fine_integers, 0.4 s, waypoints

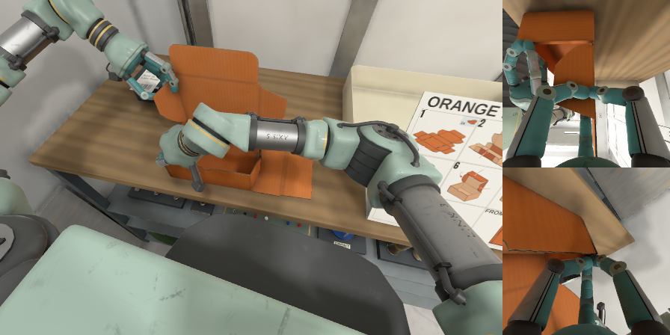R 350 330 923, 14 68 -72, -36 71 60, 2, tips 0 3 140, 3 11 148, -10 7 149. L 467 358 1018, 5 -70 -71, 83 42 -36, 7, tips 0 11 138, 7 1 135, -13 -9 140. Base. Head 19 55. Camera 91 26 1364, 54 18 -82, 32 -95 0
34989,32992,92285,-4270,26580,10097,162,0,321,13999,292,1106,14784,-950,695,14914,46653,35821,101811,11963,22930,-9036,694,0,1123,13778,743,133,13451,-1280,-896,14035,0,0,0,3246,9655

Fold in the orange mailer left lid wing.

35224,32812,91441,-4208,26705,9877,0,0,-223,14375,-416,-217,14146,355,-155,14190,46024,34555,101611,8813,25029,-10026,4809,0,2727,14644,3339,-1872,14922,-2955,-1607,14861,21,7,-6,3238,9651
